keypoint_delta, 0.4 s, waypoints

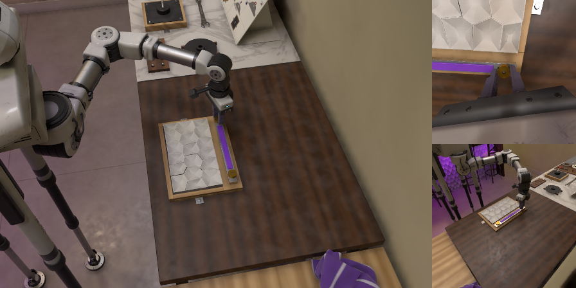R 12 1100 986, -1 100 -1, -46 1 89, 25. Base. Camera 1154, 0 78 62, 100 0 0

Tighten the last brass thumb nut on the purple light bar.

R500497500507499486493499514 B500500500
